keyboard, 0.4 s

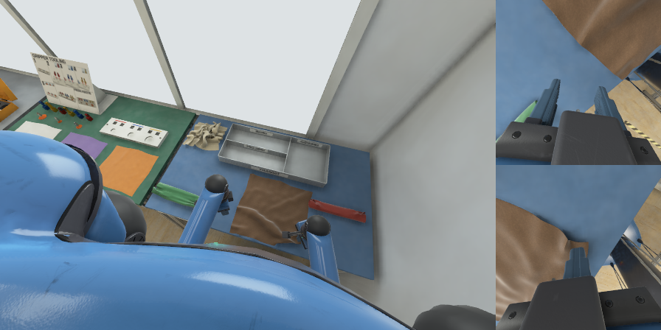R 226 851 140, 0 100 0, 28 0 -96, 0. L -105 809 269, 0 100 0, 23 0 -97, 54. Base. Camera 896, 0 86 51, 100 0 0

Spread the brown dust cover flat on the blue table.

R> d1 f21 w3 e3
